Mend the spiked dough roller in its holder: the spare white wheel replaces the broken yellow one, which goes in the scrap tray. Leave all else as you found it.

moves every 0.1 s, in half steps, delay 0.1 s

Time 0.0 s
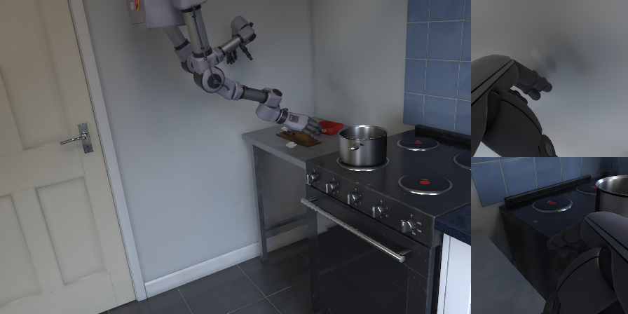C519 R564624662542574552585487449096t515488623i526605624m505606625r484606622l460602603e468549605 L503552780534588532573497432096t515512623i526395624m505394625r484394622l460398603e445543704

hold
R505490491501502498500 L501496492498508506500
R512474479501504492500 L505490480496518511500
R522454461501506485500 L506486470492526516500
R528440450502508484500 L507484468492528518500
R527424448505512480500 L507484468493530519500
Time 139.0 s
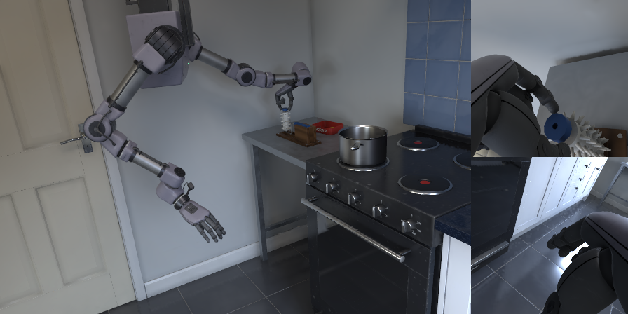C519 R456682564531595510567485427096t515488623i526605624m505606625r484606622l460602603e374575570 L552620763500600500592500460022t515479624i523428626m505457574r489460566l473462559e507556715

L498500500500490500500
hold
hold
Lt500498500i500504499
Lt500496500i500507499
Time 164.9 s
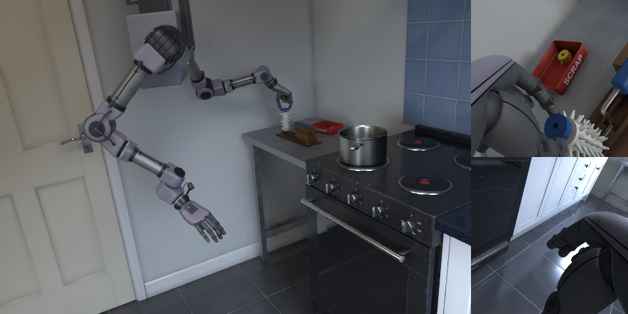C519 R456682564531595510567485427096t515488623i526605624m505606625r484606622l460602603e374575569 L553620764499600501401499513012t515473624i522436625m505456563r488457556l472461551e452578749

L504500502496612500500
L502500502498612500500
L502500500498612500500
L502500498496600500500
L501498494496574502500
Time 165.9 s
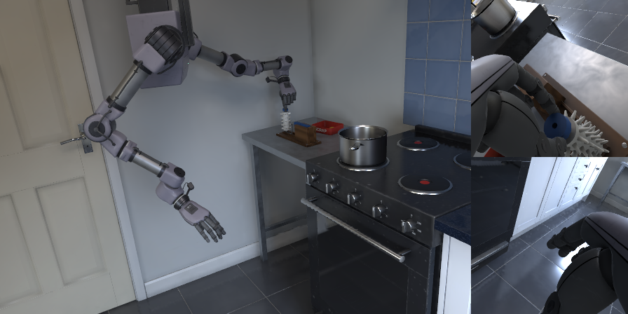C519 R456682564531595510567485427096t515488623i526605624m505606625r484606622l460602603e374575570 L554620764500600499489501599012t514472624i522436625m505456563r488457556l472461551e497551739

hold
hold
Lt503486496m500499499l500499499
Lt501493499i499507498
L500500500t499500500i500499500m500501500l500501500
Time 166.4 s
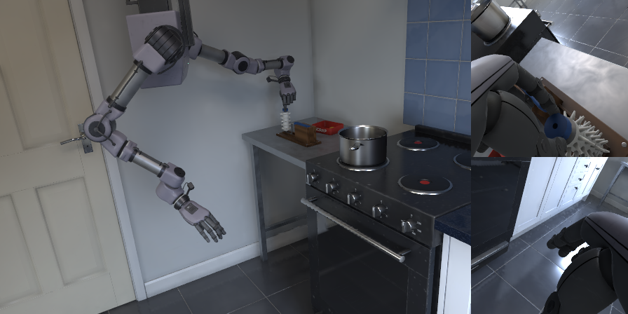C519 R456682564531595510567485427096t515488623i526605624m505606625r484606622l460602603e374575570 L554620764500600500490500600013t514473624i522435625m505455562r488457556l472460551e496552739

Lt500501500m500501501l500501501
L500500500500498500500
Lt500501500i500500499
L500502502500496500500t500501500i500499500
L502500504500482500500t500504500i500496500
L500500502500468500500
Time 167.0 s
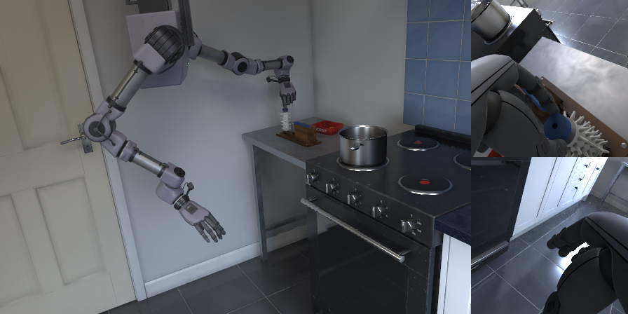C519 R456682564531595510567485427096t515488623i526605624m505606625r484606622l460602603e374575570 L554620764500600500487500599016t514475624i522433625m505456563r488457556l472461552e494555740

L496502500500462502500
L498500500500458500500m500500501r500500501l500500501
L502500504500438498500t501501500i500499500m500501505r500502505l500501504
L498502504500412500500m500501507r500503506l500501505
L494502503500394500500m500501507r500502506l500501505
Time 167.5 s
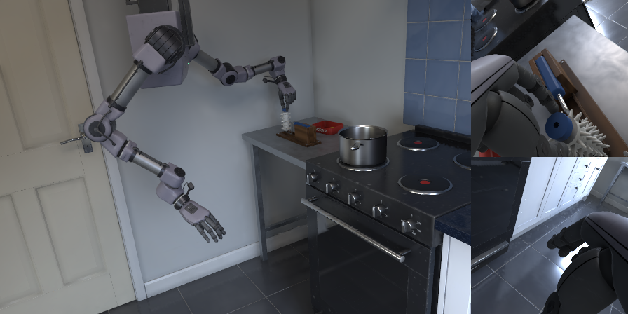C519 R456682564531595510567485427096t515488623i526605624m505606625r484606622l460602603e374575569 L554620765499600501445499583021t514478624i523429625m505457567r488459559l473462554e471570748

L496500500500390498500m500500505r500500505l500501504
L498500498500388496500i500499500m500499503
L498500498500388496500m500499502r500500502
L498500498502388498500
L498500500502384498500
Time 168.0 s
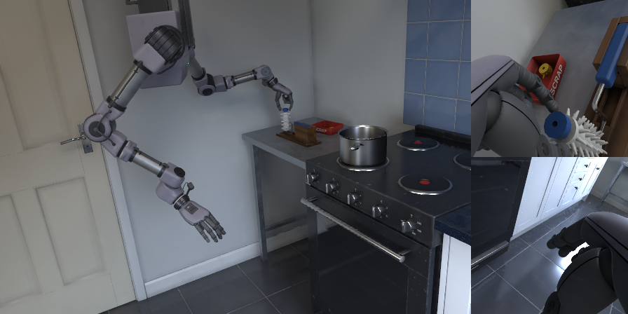C519 R456682564531595510567485427096t515488623i526605624m505606625r484606622l460602603e374575570 L553620765499600499400499500022t515479624i523428625m505456574r489460565l473463559e450580746

L498498500502386498500
L498500500502386500500
L498500500502386502500
L500500498502388502500
L500500496502386504500
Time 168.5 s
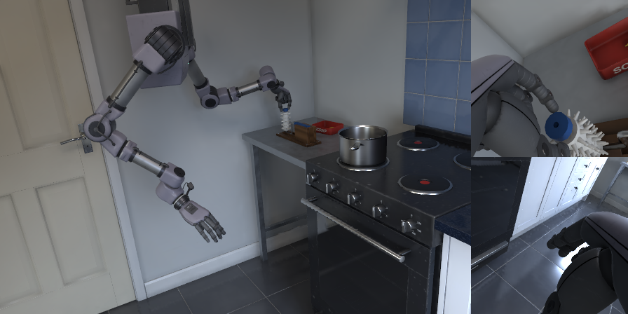C519 R456682564531595509567485427096t515488623i526605624m505606625r484606622l460602603e374575570 L552620765501600498447499415022t515479624i523428625m505456574r489460566l473463559e463590725

L499500494502384504500
L499498494502386504500
L500498496502388504500
L502498496502386504500
L504498496502388504500
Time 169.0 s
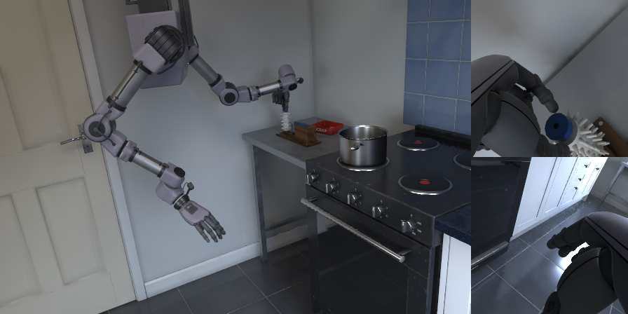C519 R456682564531595509567485427096t515488623i526605624m505606625r484606622l460602603e374575570 L552620764501600499545499411022t515479624i523428625m505456574r489460566l473463559e489579714

L502498496500406502500
L500498498500432502500
L500498498500446502500
L502498498500456500500
L502498498500474500500
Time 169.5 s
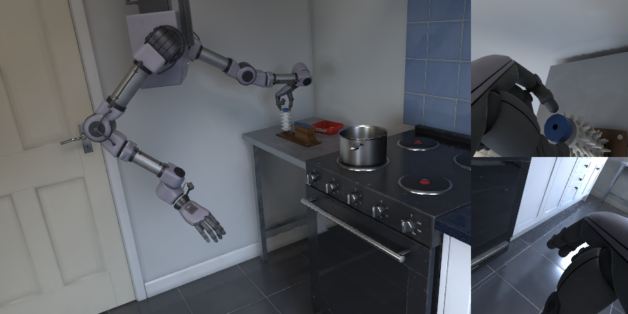C519 R456682564531595510567485427096t515488623i526605624m505606625r484606622l460602603e374575570 L553620763500600500592500461022t515479624i523428625m505456574r489460566l473463559e507556715

L498500500
hold
L498500500500500500500
hold
hold
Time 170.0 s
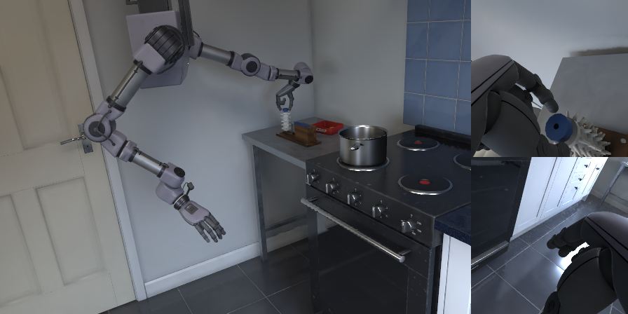C519 R456682564531595510567485427096t515488623i526605624m505606625r484606622l460602603e374575570 L552620763500600500595500468022t515479624i523428625m505456574r489460566l473463559e508553715

Lt500498500
Lt500495500i499503500
L500500502
Lt500496500i499503500
Lt501502500i500503500
Li500503500
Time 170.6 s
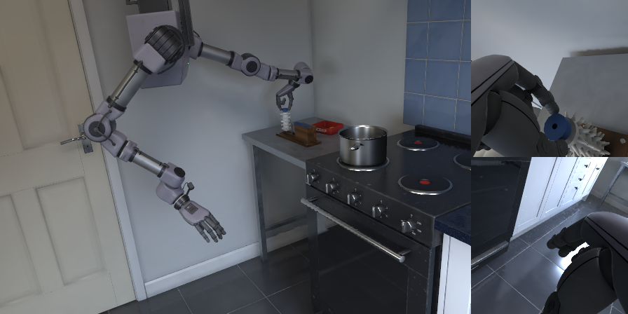C519 R456682564531595510567485427096t515488623i526605624m505606625r484606622l460602603e374575570 L552620763500600500595500468016t515475624i522432625m505456574r489460566l473463559e508553715

Li500503500
Li500503500
Li500503500
L500500500500502500500i500499500
L500500500500518500500t500493499i500505499
L500500500500536500500t500486497i499511496m500500497r500500497l500500498
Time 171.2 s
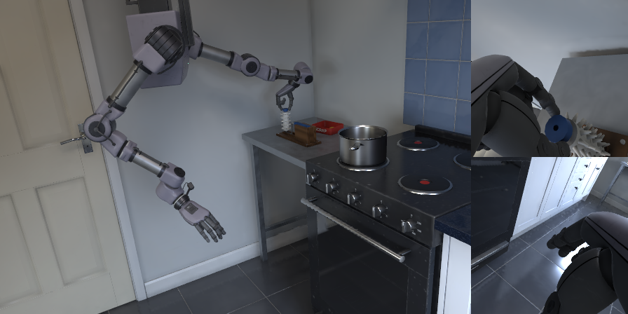C519 R456682564531595510567485427096t515488623i526605624m505606625r484606622l460602603e374575570 L553620763500600500593500464016t515477624i522435625m505456574r489460566l473463559e507556715

L496502498500544500500t501482496i499516495
L498502500500558500500t501484496m500500497r500500497l500500497
L500502502500580500500t502484496i499516495m500500497r500500497
L498502502500596500500m500500497l500500498
L498502502500602500500m500500497r500500497l500500498
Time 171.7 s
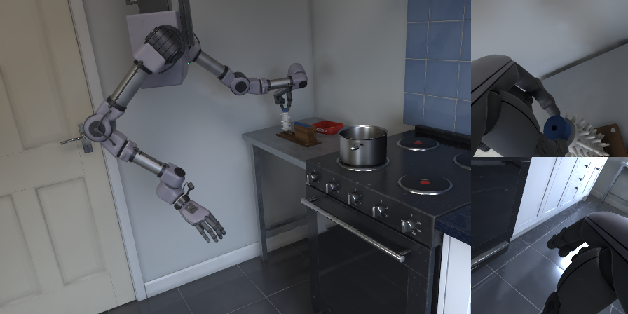C519 R456682564531595509567485427096t515488623i526605624m505606625r484606622l460602603e374575570 L552620764500600500556500417013t514474624i522436625m505456569r489460561l473463556e490578714

L498502502500604500500m500500497r500499497l500500498
L498502504500604500500
L501502506500604500500t503484496m500500497r500499498l500499498
L501502506498606500500
L500502504498602498500
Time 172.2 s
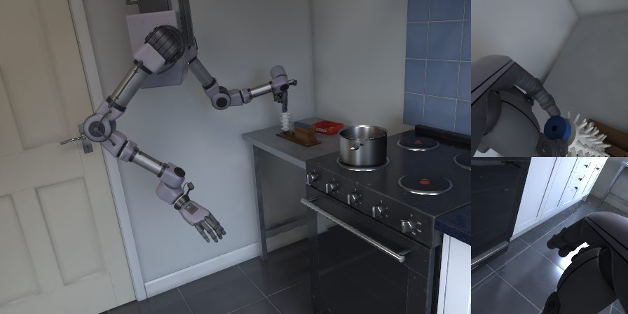C519 R456682564531595510567485427096t515488623i526605624m505606625r484606622l460602603e374575569 L552620764499600500466500406014t515475624i522437625m505456564r488459557l473462552e466590722

L502502504498604498500m500499498r500499499l500499499
L502502504498602498500
L502502504498604500500
L502502504498602500500
L502502504498602500500r500499499l500499499
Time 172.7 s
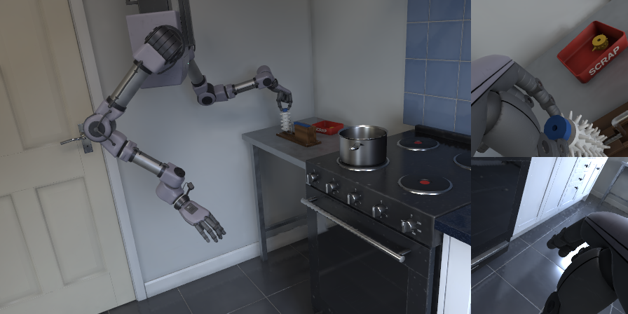C519 R456682564531595510567485427096t515488623i526605624m505606625r484606622l460602603e374575569 L553620764499600501404499471014t515475624i522437625m505455562r488458556l472461552e451584742

L502502504496604500500
L502502504496604500500
L502502504496598498500
L502500502496588498500
L500500500496564500500
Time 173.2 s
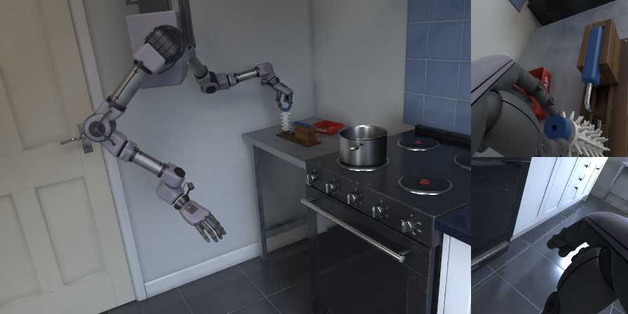C519 R456682564531595510567485427096t515488623i526605624m505606625r484606622l460602603e374575570 L554620765500600501417500556014t515474624i522436625m505455562r488457555l472460551e460573751

L500500500498534500500
hold
hold
hold
Lt501489497i499511496
Lt501497499i500503499
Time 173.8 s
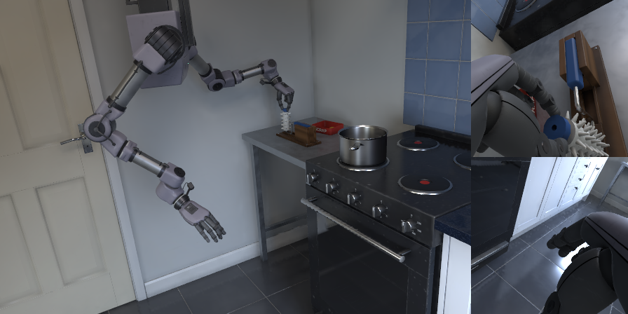C519 R456682564531595510567485427096t515488623i526605624m505606625r484606622l460602603e374575570 L554620764500600500426500568014t515474624i522436625m505455562r488457555l472460551e465571750

L498502502500498502500t500501500i500499500
hold
L500502500500498500500t500501500i500501500
L500500502500492500500t500502500i500501500
L498500502500464500500t500504500i500499500
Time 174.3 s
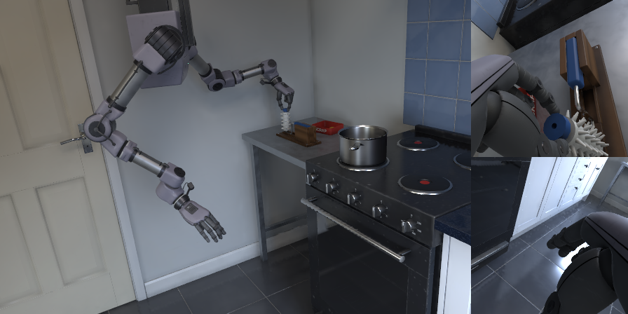C519 R456682564531595510567485427096t515488623i526605624m505606625r484606622l460602603e374575570 L554620764499600500424500565017t515476624i522433626m505455562r488457555l472460551e464572750

L498500502500434500500t500504500i500497499
L494502501500408500500t500502500
L496502500500398500500i500497500m500501502r500501502l500501501
L498500498502394498500m500501503l500501502
L500500498502390498500m500501503r500501503l500501503
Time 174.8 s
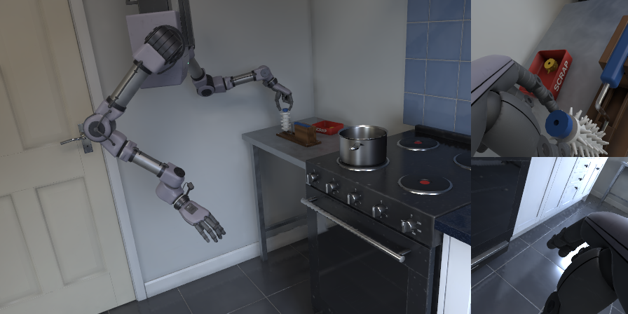C519 R456682564531595510567485427096t515488623i526605624m505606625r484606622l460602603e374575570 L553620765499600499400499493022t515479624i523429625m505456564r488458557l472461552e450580747

L498500496502390500500m500500506r500501505l500501504
L498500498502390500500m500500506r500502506l500501505
L498500498502388500500m500500506r500501505l500501505
L498500496502390502500m500500504r500501504
L499500494502392502500
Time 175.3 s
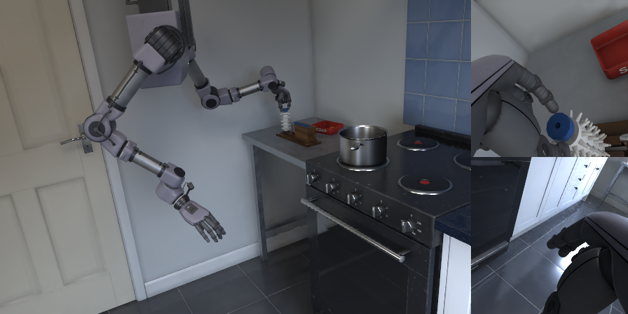C519 R456682564531595509567485427096t515488623i526605624m505606625r484606622l460602603e374575570 L552620765500600499451499413022t515479624i523428625m505456573r489460564l473462559e461590726

L501500494502388502500l500500501
L499500494500390502500m500500501r500500501
L499498494500390504500
L501498494500400504500
L503498494500414502500
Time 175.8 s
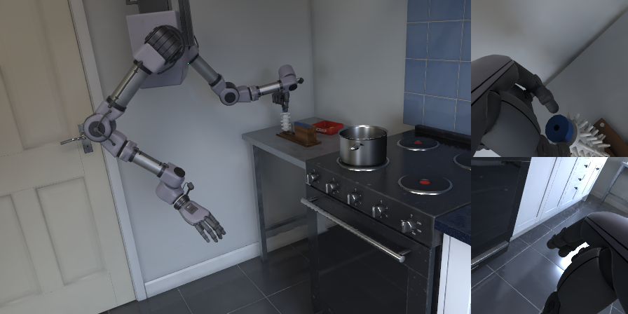C519 R456682564531595509567485427096t515488623i526605624m505606625r484606622l460602603e374575570 L552620764500600500543500410022t515479624i523428625m505456574r489460566l473462559e486581714

L500498496500448502500
L498500498500480502500
L498502498
hold
Li500501500
